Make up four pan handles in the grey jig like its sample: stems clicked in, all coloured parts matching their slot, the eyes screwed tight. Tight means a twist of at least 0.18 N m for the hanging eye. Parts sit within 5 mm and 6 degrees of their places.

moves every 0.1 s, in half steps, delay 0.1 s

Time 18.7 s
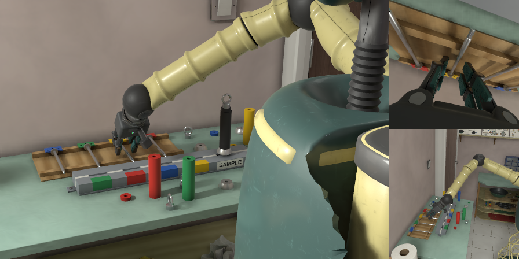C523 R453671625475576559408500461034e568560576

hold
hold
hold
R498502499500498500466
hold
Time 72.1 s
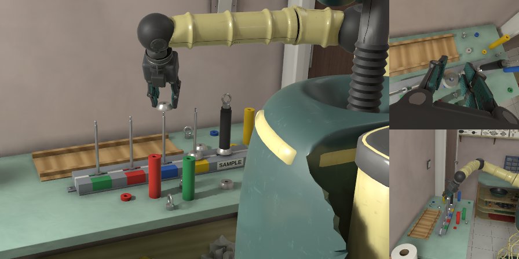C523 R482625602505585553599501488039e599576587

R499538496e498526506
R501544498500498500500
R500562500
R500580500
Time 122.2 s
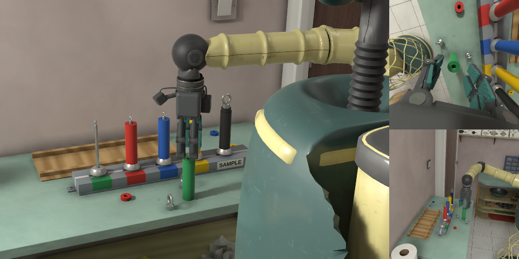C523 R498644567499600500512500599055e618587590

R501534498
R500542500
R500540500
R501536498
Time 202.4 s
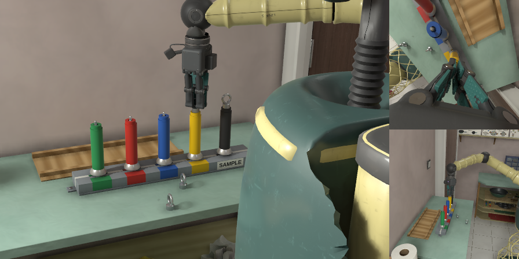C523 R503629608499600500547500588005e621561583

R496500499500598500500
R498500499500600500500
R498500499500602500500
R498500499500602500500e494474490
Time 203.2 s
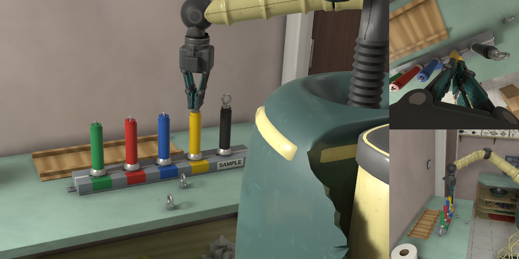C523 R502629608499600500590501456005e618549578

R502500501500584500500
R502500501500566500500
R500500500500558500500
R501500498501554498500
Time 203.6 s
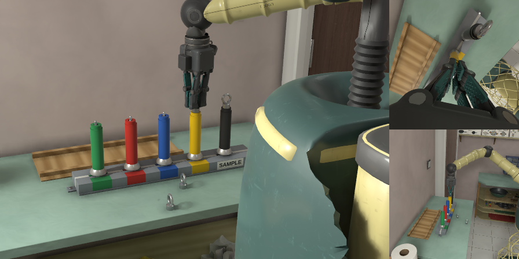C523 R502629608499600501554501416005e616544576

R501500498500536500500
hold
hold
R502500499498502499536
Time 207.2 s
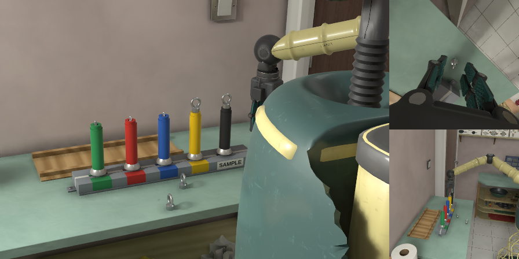C523 R553663643499600501574501433042e650569579

R500548500
R501542498
R501524498
hold
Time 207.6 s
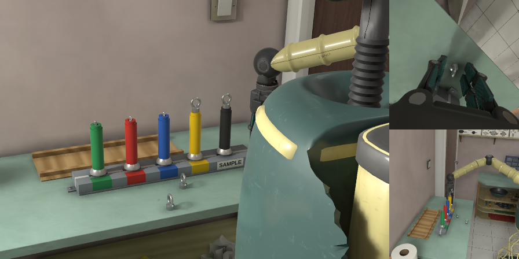C523 R554670643499600500575501433042e649572580

hold
R498498499500500500460
R500498500500500500460
R501500498500500500460
hold
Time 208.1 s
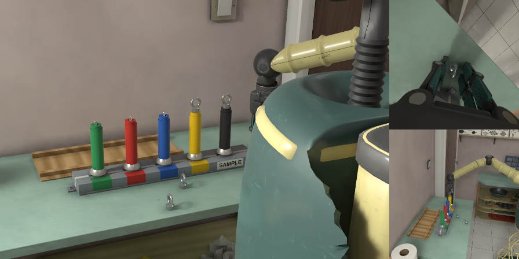C523 R554670643499600500575501433008e649572580

hold
hold
R498494499501498498500
R498468499501494498500
R496436499500486500500
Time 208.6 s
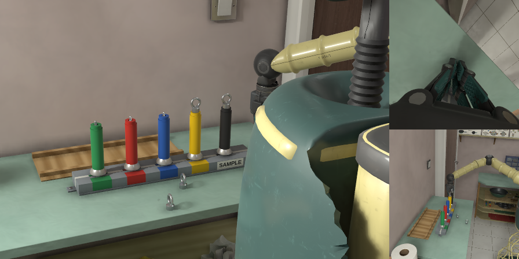C523 R554669643500600501575500434005e649571580

R488410497500458500500e509478490
R474402497500430500500
R447412496500414500500
R422428491498408499500
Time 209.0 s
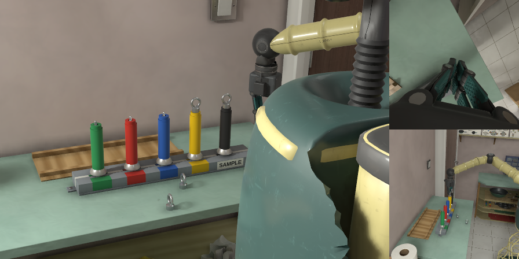C523 R547648642499600501597501476005e648566579

R406444489501410498500
R398452486500414500500
R399456483500416500500
R401458477499414502500
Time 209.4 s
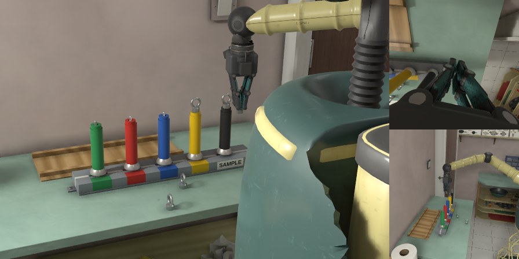C523 R526637640500600500591500542005e631563582

R404458465499412502500
R406456456500410500500e436500507
R413456445502410501500
R420456437500412500500
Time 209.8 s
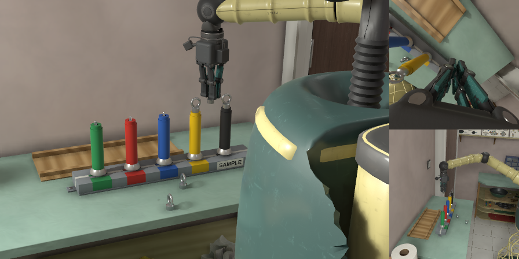C523 R506628630500600501544499590005e617562584

R429456427500414500500
R435458420499414502500
R440460417498414501500
R444464416498414499500
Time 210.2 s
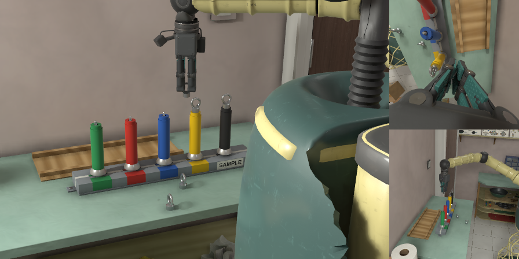C523 R491618613499600501480499598005e608560583

R448480417500410500500
R456498428500410500500
R474528458498436499500
R491548487498466499500
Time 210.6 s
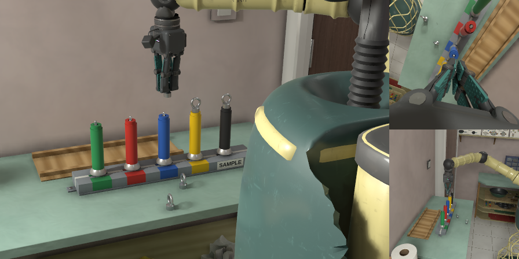C523 R482618599500600501427499569005e602561584

R500538500
R500512500500496500500
hold
R500498500
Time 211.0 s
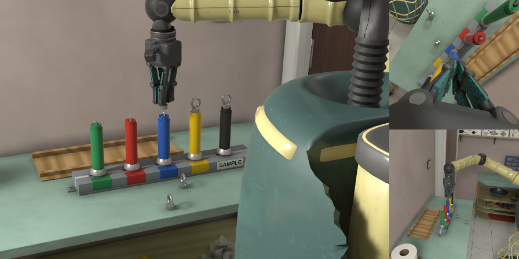C523 R481623599500600500423499564005e601563584

R501502502
R501506502
R500512500
R500514500
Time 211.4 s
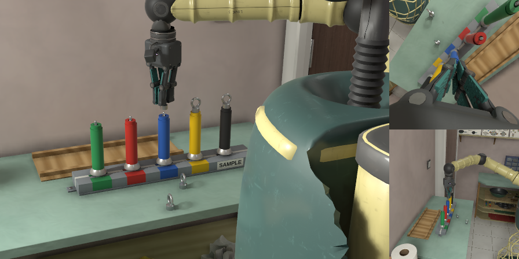C523 R482624599500600501423499564005e602564585

R500514500e505516505
R500514500499500502500e503516505
R501514498
hold
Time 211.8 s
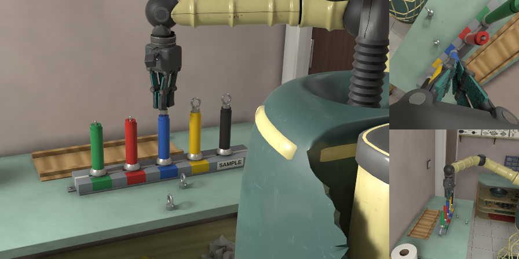C523 R482627599499600500423499564005e602566585

hold
R499504502500542500500
R501504502500586500500
R502504501500602500500
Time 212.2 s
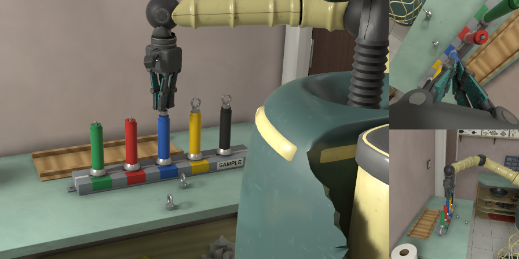C523 R482627599499600500439499579005e602564585

R502504501500604500500
R502504501500604500500
R502504501500602500500
R502504501500602500500e496478493
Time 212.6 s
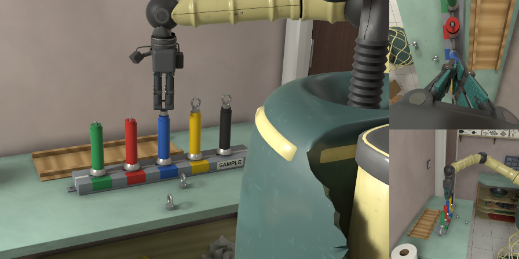C523 R482627599499600501512500599005e601558582

R502504501500604500500
R500504500500604500500
R501504498500604500500
R501504498500604500500
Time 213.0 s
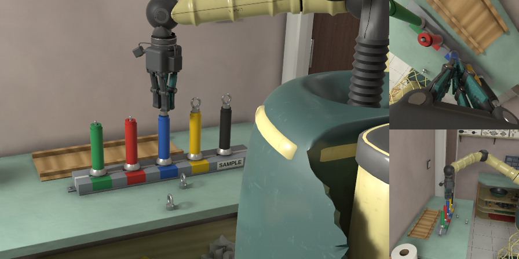C523 R482627599499600500578501562005e600552580

R500504500500606500500
R499504498500608500500
R499504498500608500500
R499504498500608500500
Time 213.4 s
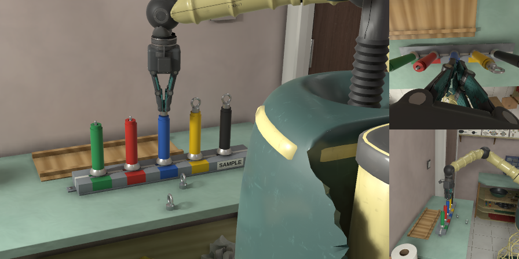C523 R482627599499600501599501487005e598543576

R499504498498608499500e485468479
R499504498498608499500
R499504498500608500500
R496504499500606500500
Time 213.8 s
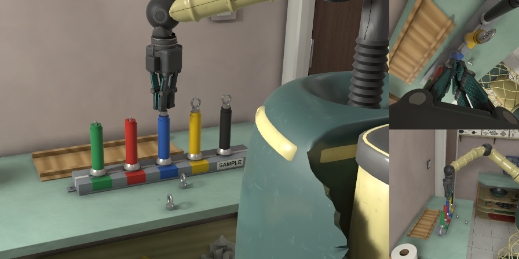C523 R482627599499600501558501419005e594535570

R496504499500580500500
R498504499500536500500
hold
hold
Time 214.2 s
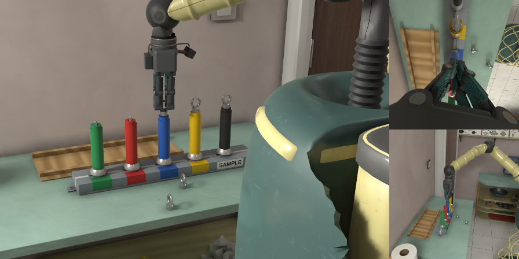C523 R482627599499600501516501401005e592531567

R496504499500500500532
R498504499
hold
hold
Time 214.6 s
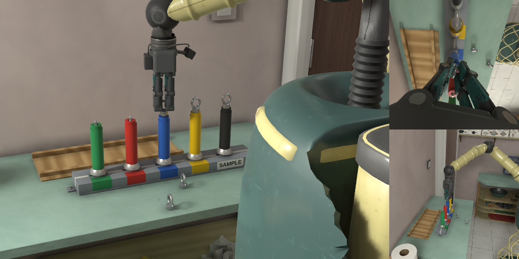C523 R482628599500600500515501401038e591531567

R501498498500490500500
R501500498500450500500
R500500500500412500500
R499500502500396500500
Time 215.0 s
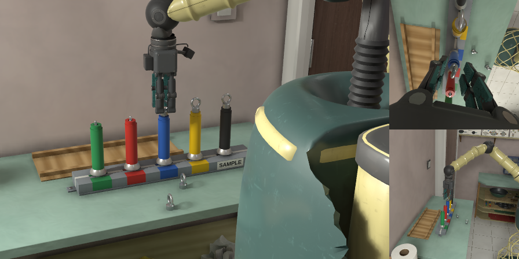C523 R482628599500600501540501408038e594535570

R500500500500392500500
R500500500500392500500
R500500500500394500500e517546528
R500502500500394500500
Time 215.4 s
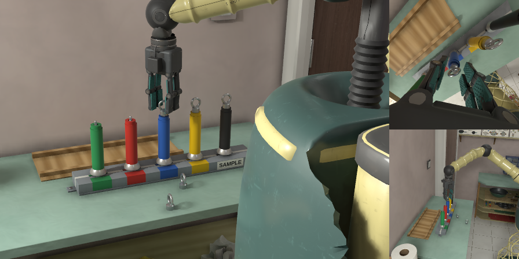C523 R482628599500600501597501476038e598544576

R500502500500392500500
R499500498500394500500
R499500498500396500500
R500500500500398500500
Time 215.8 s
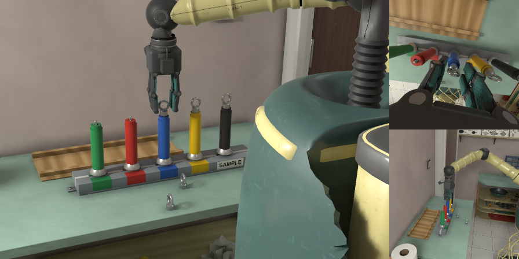C523 R482628599499600501589500545038e600552580

R502500501500398500500
R500500500500398500500
R499500498498398499500
R498500499500398500500
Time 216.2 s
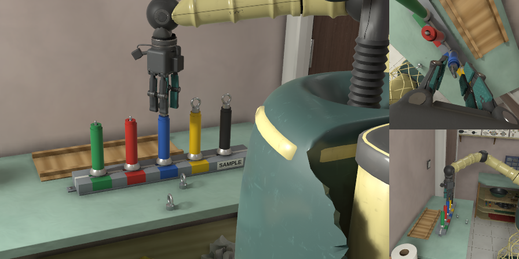C523 R482628599499600500522500598038e601558583

R500500500500398500500
R500500500500398500500e503532511
R500500500500398500500
R500502500500398500500
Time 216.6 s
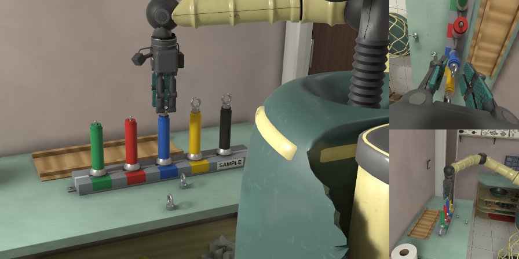C523 R482628599499600500455499590038e602565585

R501500498500398500500
R499500498500398500500
R498500499500398500500
R500500500501398498500
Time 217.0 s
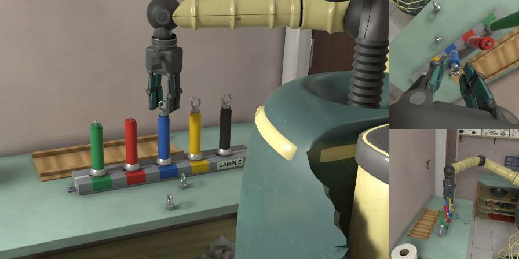C523 R482628599499600500405499532038e603569586

R500500500501398498500e498524506
R498498499500398500500
R500502500500398500500
R500500500500398500500
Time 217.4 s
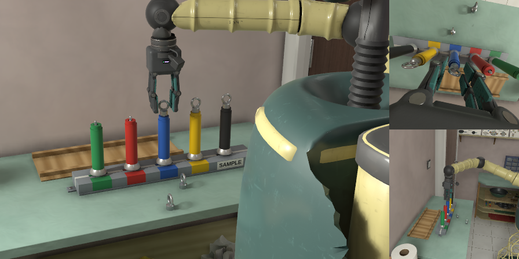C523 R482628599499600500410500456038e602574587

R501500498500398500500
R499500498500398500500
R498500499500424500500
R500500500500466500500
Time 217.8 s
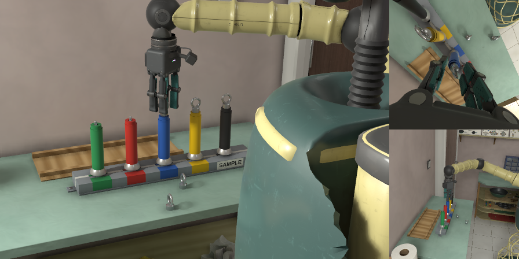C523 R482628599499600500469500405038e602577588

hold
hold
R498498499500500500462
hold
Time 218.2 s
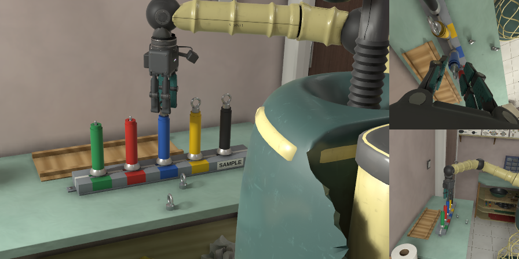C523 R482628599499600500472500404037e602577588

hold
R501500498
hold
hold
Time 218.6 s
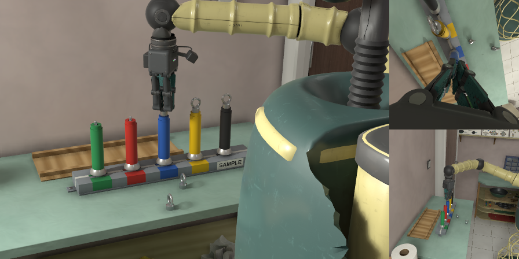C523 R482628599499600500472500404005e602577588

R500500500500502500500
R500500500500528500500e502502501
R500500500500568500500
R501500498500594500500
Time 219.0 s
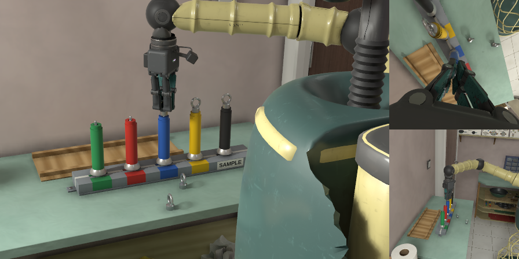C523 R482628599499600500441500419005e602576588

R501500498500602500500
R500500500500604500500e497486497
R500500500500602500500
R501500498500602500500
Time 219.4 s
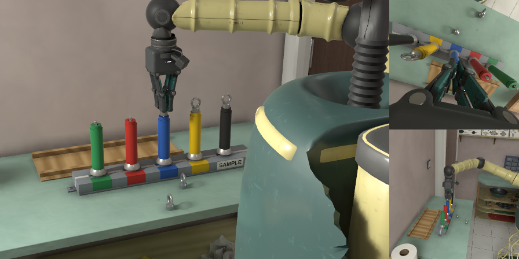C523 R482628599499600500403499474005e602573587

R501500498500602500500
R500500500500602500500
R500500500500602500500
R501500498500604500500e497482495
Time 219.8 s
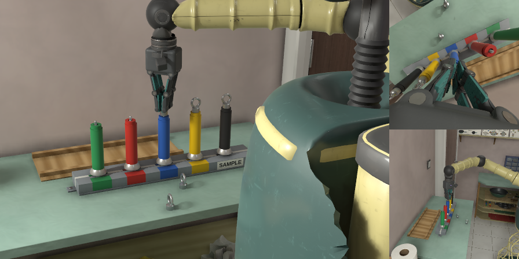C523 R482628599499600501418499558005e602567586

R501500498500604500500
R500500500500602500500
R498500499500602500500
R498500499500602500500
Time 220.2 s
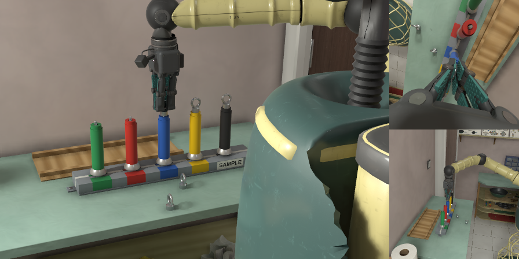C523 R482628599499600501483499599005e602562584

R500500500500602500500
R499500498500602500500
R499500498500602500500e494476490
R498500499500602500500
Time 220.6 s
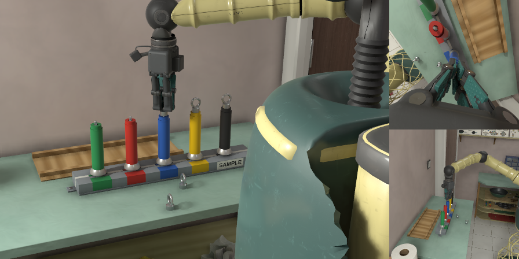C523 R482628599499600501549500587005e601556582

R498500499500604500500
R498500499500604500500
R498500499500604500500
R498500499500606500500
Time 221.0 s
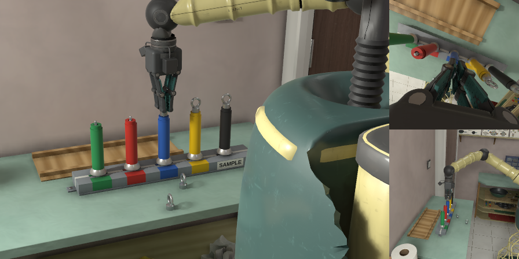C523 R482628599499600500596500527005e599549579

R498500499500606500500e492470485
R498500499500606500500
R498500499500608500500
R498500499500608500500
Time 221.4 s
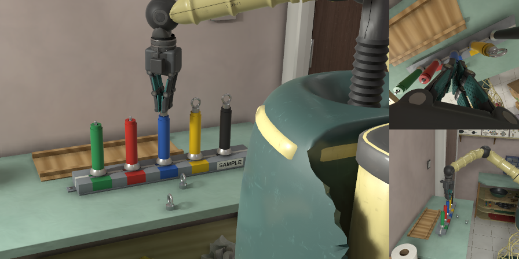C523 R482628599499600500585501448005e597542575

R500500500500606500500
R500500500500606500500
R500500500500598500500
R501500498500558500500
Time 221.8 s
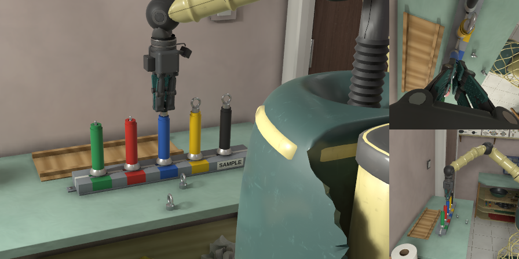C523 R482628599499600500519501402005e593533569

R500500500500518500500
hold
hold
R501500498500500500532
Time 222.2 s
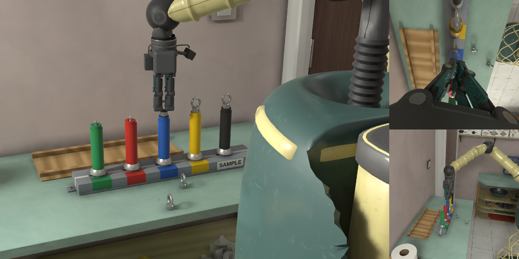C523 R482628599499600500516501401005e592532568

hold
hold
R500498500
R500498500500490500500
